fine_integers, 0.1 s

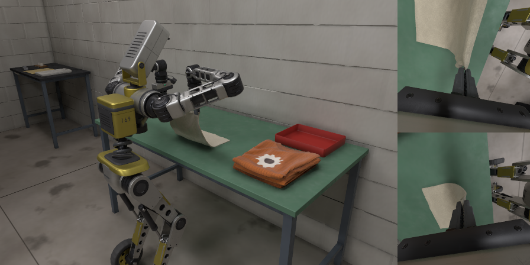R 307 -130 1034, 8 1 -100, -100 -6 -8, 4. L 292 133 1034, 7 1 -100, -100 -6 -7, 2. Base. Camera -664 -1265 1506, 61 71 -36, 75 -66 -2
30684,-13005,103396,-22410,21165,-828,377,29170,13334,103404,-22474,21157,-771,233,0,0,0

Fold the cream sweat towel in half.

28665,-13238,101400,-22738,21473,-235,0,27174,13234,101407,-22737,21407,-210,0,-1,-2,-1
